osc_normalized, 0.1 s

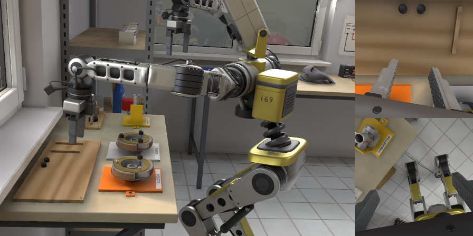R 336 60 285, 0 0 -100, 0 -100 0, 110. L 296 639 89, 8 3 -100, 42 -91 0, 48. Base. Camera -496 1370 502, 50 -81 -31, -84 -54 7

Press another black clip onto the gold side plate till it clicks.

[0.000, 0.000, 0.000, 0.000, 0.000, 0.000, -1.00, 0.115, 0.062, -0.020, 0.013, -0.020, 0.084, 0.14, 0.000, 0.000, 0.000]
